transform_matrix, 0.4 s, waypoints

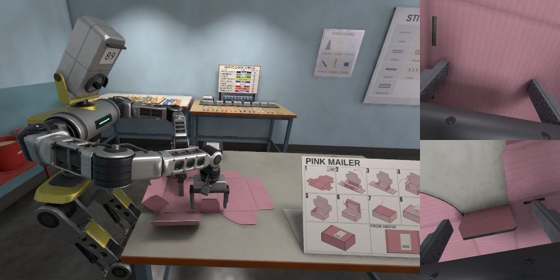R 540 -159 47, 1 3 -100, -100 -7 -1, 110. L 417 -1 15, 1 0 -100, 8 -100 0, 110. Base. Camera 533 -716 541, 0 92 -39, 100 1 4
right matrix: 0.066 -0.998 0.006 0.540 -0.997 -0.066 0.031 -0.159 -0.031 -0.008 -1.000 0.047; gripper: 0.110
left matrix: 0.997 0.075 0.007 0.417 0.075 -0.997 0.000 -0.001 0.007 0.000 -1.000 0.015; gripper: 0.110
base: 0.000 0.000 0.000

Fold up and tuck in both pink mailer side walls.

right matrix: 0.068 -0.998 0.005 0.543 -0.997 -0.068 0.041 -0.160 -0.040 -0.008 -0.999 0.044
left matrix: 0.998 0.063 0.001 0.417 0.063 -0.998 0.001 -0.001 0.002 -0.001 -1.000 -0.005
base: 0.000 0.000 0.001
